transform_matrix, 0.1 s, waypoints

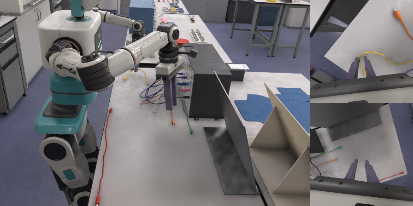R 443 -304 1072, 12 -6 -99, -46 -89 0, 29. L 290 438 897, -8 -11 -99, 80 -61 0, 21. Base. Camera 323 -1235 1593, 6 87 -48, 100 -3 5
right matrix: 0.879 -0.460 0.125 0.443 -0.455 -0.888 -0.061 -0.304 0.139 -0.003 -0.990 1.072; gripper: 0.029
left matrix: 0.600 0.796 -0.081 0.290 0.789 -0.605 -0.107 0.438 -0.134 0.001 -0.991 0.897; gripper: 0.021
base: 0.000 0.000 0.000

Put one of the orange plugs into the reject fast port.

right matrix: 0.848 -0.516 0.120 0.447 -0.510 -0.857 -0.073 -0.281 0.141 0.001 -0.990 1.071; gripper: 0.024
left matrix: 0.597 0.798 -0.084 0.293 0.790 -0.603 -0.110 0.429 -0.138 -0.001 -0.990 0.916
